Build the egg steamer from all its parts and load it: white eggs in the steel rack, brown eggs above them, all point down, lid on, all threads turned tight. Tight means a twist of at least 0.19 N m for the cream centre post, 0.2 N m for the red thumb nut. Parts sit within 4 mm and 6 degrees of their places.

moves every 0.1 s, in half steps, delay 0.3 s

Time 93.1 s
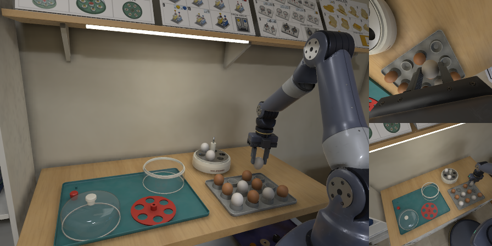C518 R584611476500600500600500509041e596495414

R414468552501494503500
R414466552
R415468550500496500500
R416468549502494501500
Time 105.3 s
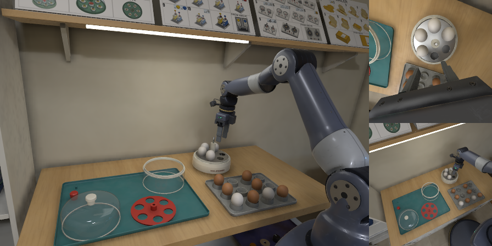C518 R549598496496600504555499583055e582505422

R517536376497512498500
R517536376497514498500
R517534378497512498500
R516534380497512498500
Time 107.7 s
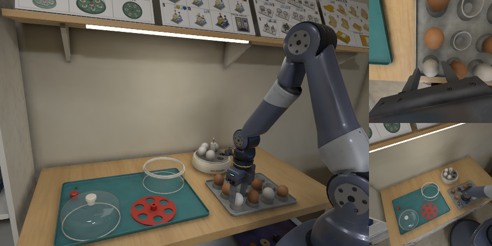C518 R558628431500600500573500568055e578492402

hold
hold
hold
hold
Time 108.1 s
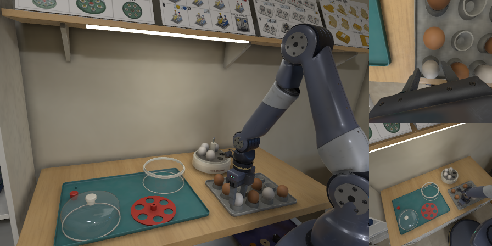C518 R558629431500600500573500568052e578493403

hold
R501462505502500501495
R501428514
R502418536
R502428561
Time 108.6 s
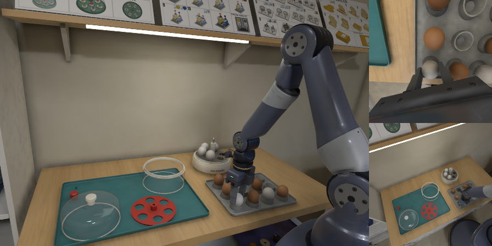C518 R558629431501600500573500568041e578493403

R498448582
R498468596
R499486606
R499496606500502500500
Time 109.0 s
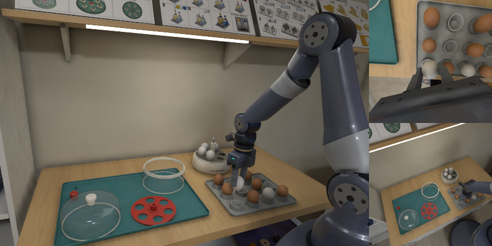C518 R557614439500600500573500568041e585487396

R499500606
R497500605
R498500603
R498500603
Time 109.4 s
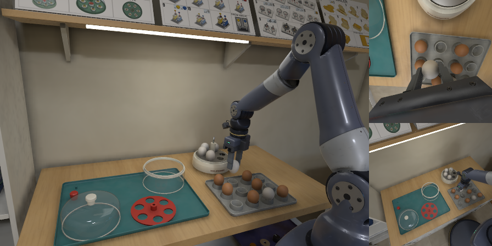C518 R557610461500600500573500568041e585492406

R498500603
R498500603
R499502601
R498506596
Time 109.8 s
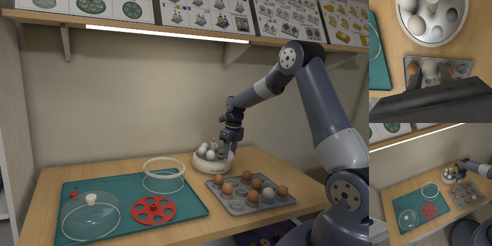C518 R556610484500600499573500568041e583503420

R498512582
R499516562
R500510532
hold
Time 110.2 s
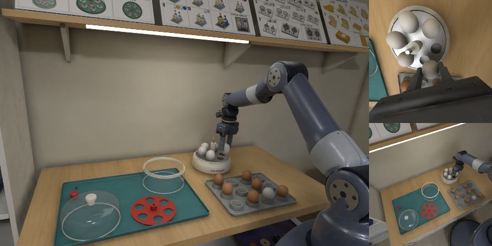C518 R555611506500600499574500568041e582518433

R501496498
hold
hold
hold
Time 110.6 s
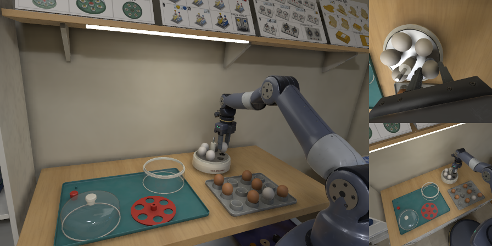C518 R555614515500600500573500568041e581527439

hold
R499496497
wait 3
R501506498
R498512499
R498518499
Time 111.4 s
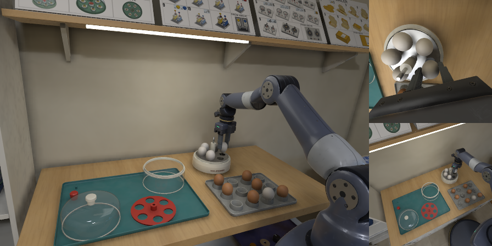C518 R555613515500600500573500568041e581527439

R498520499
R501518498
R501510498
R501504498
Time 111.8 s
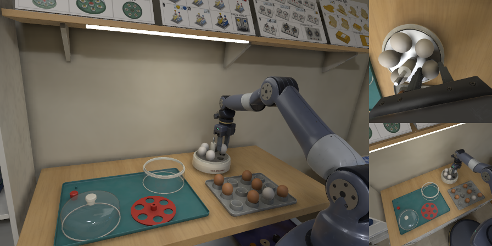C518 R554616515500600500573500568041e581528439

hold
hold
R501500498500500500510
R501500498500500500506
hold
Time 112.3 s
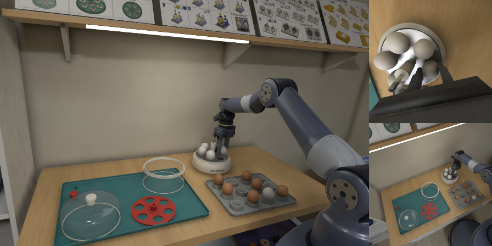C518 R555619515500600500574500568041e580529440

hold
R501492498
R504464493500502500500
R509438480500504500508
